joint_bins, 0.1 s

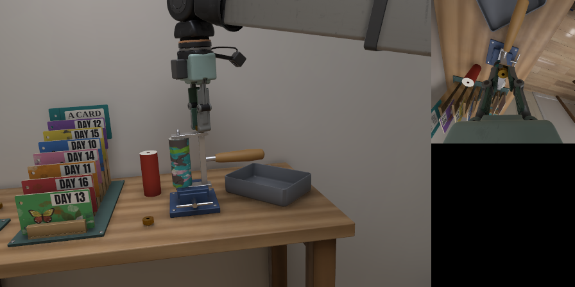R joints -42 101 221 220 0 -101 -68, 705 594 175, 0 0 -100, -94 -34 0, 20. Torso joints 542. Camera 10 642 299, 97 -11 -24, -12 -99 -6

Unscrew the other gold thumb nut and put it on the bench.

128 128 128 128 128 128 86 0 128
